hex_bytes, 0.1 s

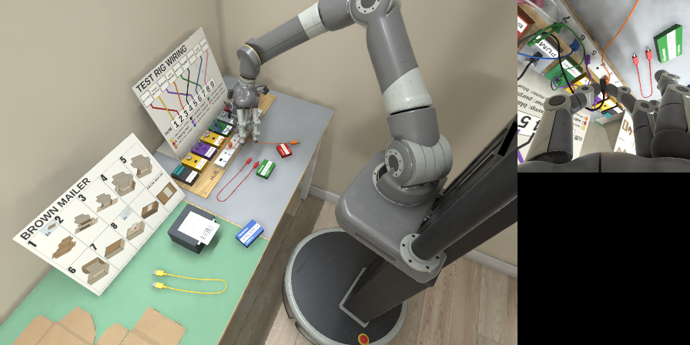R -78 848 834, -21 96 -18, 45 -7 -89, 5, tips 0 -16 175, 30 94 177, 0 12 177, -30 101 174. Base. Camera 1777, 0 82 58, 100 0 0

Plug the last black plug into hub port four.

8007D289A800800800FFF800800800800800800800800800800800800800800800
